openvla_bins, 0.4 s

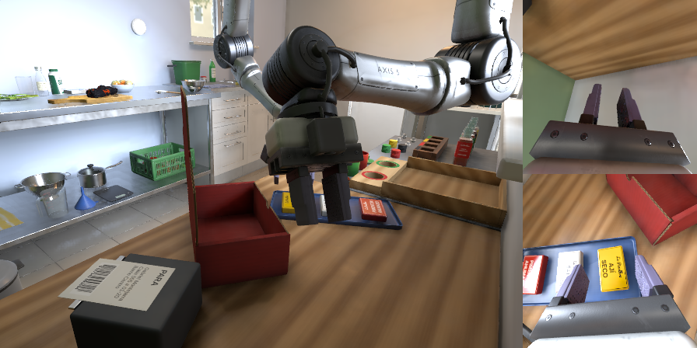R 80 9 754, -7 87 -49, -100 -5 6, 74. L 67 43 338, 12 98 -17, 96 -8 26, 28. Camera 346, 3 -93 -36

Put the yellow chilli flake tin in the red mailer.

126 158 124 128 128 128 201 128 128 128 128 128 128 75
